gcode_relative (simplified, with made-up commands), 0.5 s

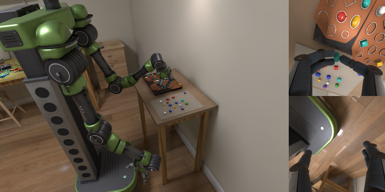R 257 -248 456, -29 8 -95, 73 -63 -28, 126, tips 0 -75 146, 12 74 147, -12 74 147. L 544 144 833, -5 -3 -100, 88 48 -5, 9, tips 0 14 129, 12 -12 131, -12 -11 131. Base. Camera 329 -868 1505, 5 81 -58, 99 -12 -9

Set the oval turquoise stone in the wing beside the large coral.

T1 G91 G1 X-0.1 Y0.3 Z0.2
T2 G91 G1 X-30.2 Y29.5 Z-6.7 A-0.5 B0.6 C-14.0 S4.9
